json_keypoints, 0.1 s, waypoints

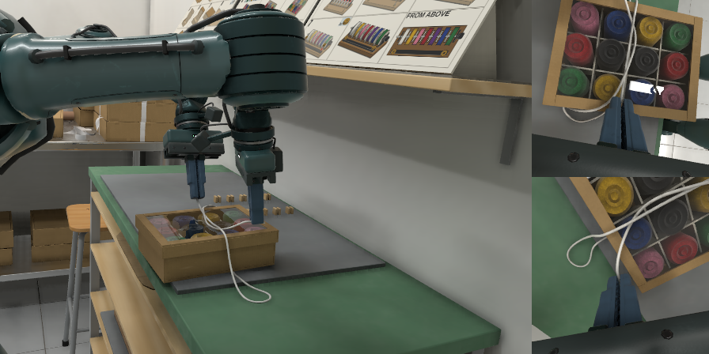R 475 -93 117, 15 3 -99, 25 97 6, 2. L 428 74 113, -3 -46 -89, -100 5 1, 2. Base. Camera 106 -809 369, 46 86 -22, 89 -45 9
{"right": {"points": [457.3, -96.6, 235.5, 472.3, -104.0, 116.2, 477.8, -82.2, 117.6]}, "left": {"points": [431.6, 128.2, 220.3, 417.3, 74.1, 113.5, 439.5, 73.1, 113.4]}, "base": [0.0, 0.0, 0.000]}

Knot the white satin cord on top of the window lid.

{"right": {"points": [458.3, -108.6, 235.5, 469.4, -114.5, 115.5, 477.6, -91.2, 117.7]}, "left": {"points": [432.8, 140.4, 222.5, 416.7, 85.4, 116.3, 441.5, 84.2, 116.1]}, "base": [0.0, -0.1, 0.000]}
